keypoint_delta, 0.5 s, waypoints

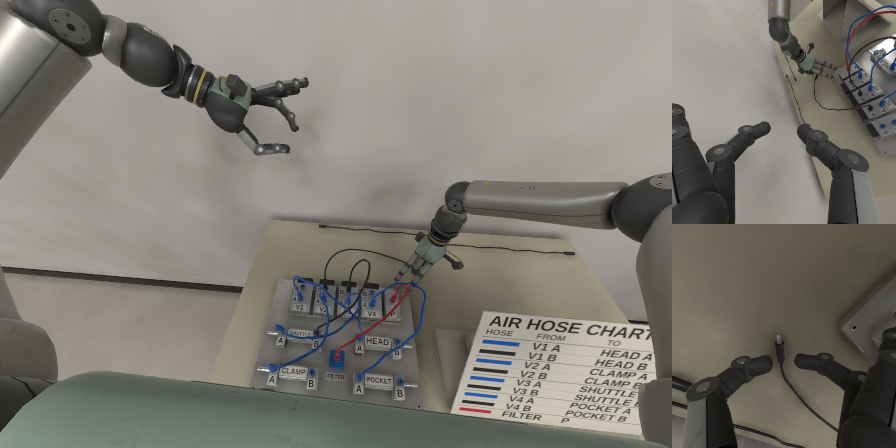R 283 673 377, -9 99 -10, -74 -13 -66, 22, tips 0 -21 129, 23 103 129, 0 19 130, -23 101 131. L -102 234 440, 78 61 14, -35 61 -71, 30, tips 0 25 145, 23 -103 129, 0 -23 147, -23 -103 129. Base. Head 6 49. Camera 1555, 0 76 65, 100 0 0

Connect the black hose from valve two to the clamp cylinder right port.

R499530501497499499503500506t500502500i500500500m500499500r500502498 L500500499501497504498502498t500500500i500500500m500500500r500501500 B500500500 E500499
